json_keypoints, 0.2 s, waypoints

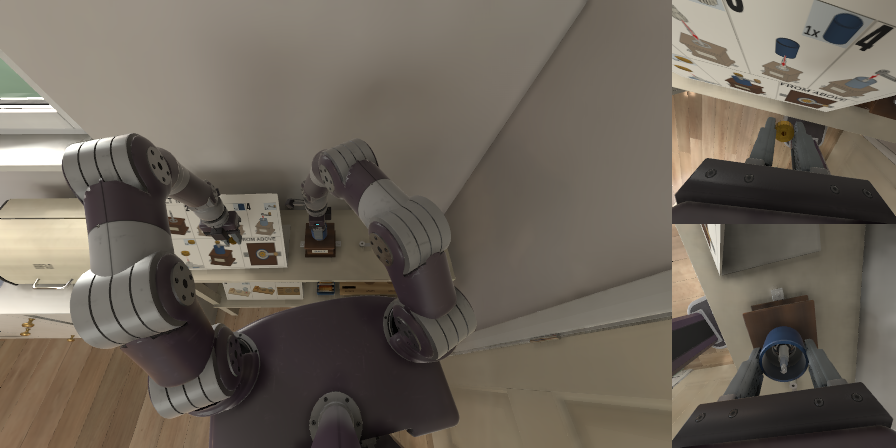R 468 -43 926, 0 0 -100, 98 -19 0, 57. L 435 233 1005, -1 0 -100, -11 -99 0, 25. Camera 11 -12 1701, 51 -10 -85, -20 -98 0
{"right": {"points": [468.5, -43.0, 1045.6, 430.1, -35.8, 925.8, 505.9, -50.6, 925.5]}, "left": {"points": [435.8, 233.4, 1124.6, 432.6, 210.5, 1004.7, 437.4, 255.6, 1004.5]}}

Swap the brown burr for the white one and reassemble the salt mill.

{"right": {"points": [467.7, -43.8, 1035.9, 434.8, -37.2, 915.8, 500.7, -50.1, 915.9]}, "left": {"points": [435.5, 233.5, 1124.9, 433.5, 223.0, 1004.9, 435.7, 243.2, 1004.9]}}
